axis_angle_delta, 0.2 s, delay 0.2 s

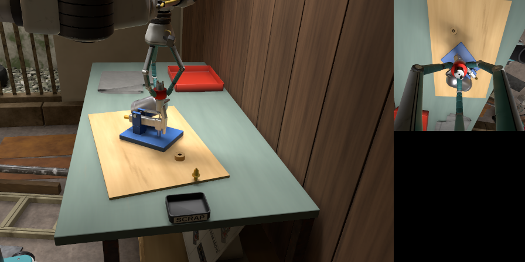R 606 29 190, 0 0 -100, -92 38 0, 36, tips 0 -25 199, 21 12 199, -21 12 199. Camera 403 -923 562, 29 84 -46, 95 -30 5

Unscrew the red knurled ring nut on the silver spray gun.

position: 0.0 0.0 0.1; rotation: 0.00 0.00 1.00 62.5; gripper: 2.0; thumb: 0.0 2.5 -0.8; index: -3.1 -1.9 -1.3; middle: 3.0 -1.6 -1.3
